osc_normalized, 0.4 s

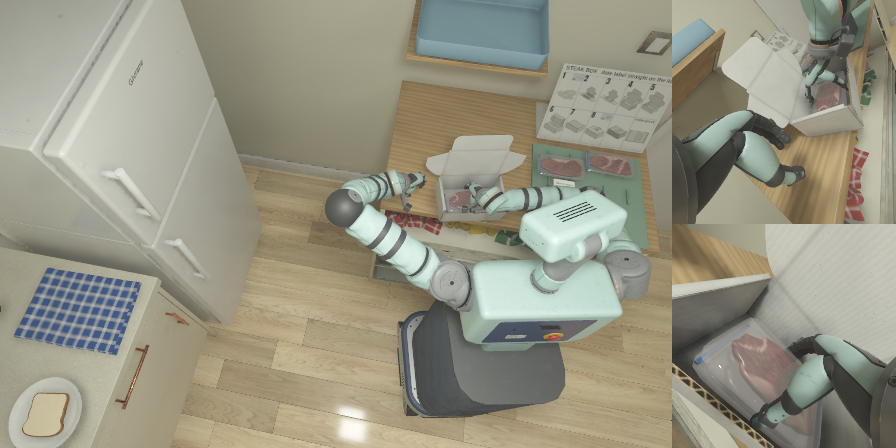R 442 19 908, 0 0 -100, 100 0 0, 81, tips 13 -11 103, 18 94 101, 4 92 105. L 431 230 1016, 11 -13 -98, -63 75 -17, 35, tips 13 -15 104, 18 -63 105, 3 -63 105. Base. Camera -291 491 2250, 44 0 -90, -2 -100 -1

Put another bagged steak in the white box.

[0.000, 0.000, 0.000, 0.000, 0.000, 0.000, -1.00, 0.002, -0.051, -0.011, 0.001, 0.046, -0.028, 0.000, 0.057, -0.023, 0.000, 0.000, 0.000, 0.000, 0.000, 0.000, 0.12, 0.000, 0.000, 0.000, 0.000, 0.000, 0.000, 0.000, 0.000, 0.000, 0.000, 0.000, 0.000]
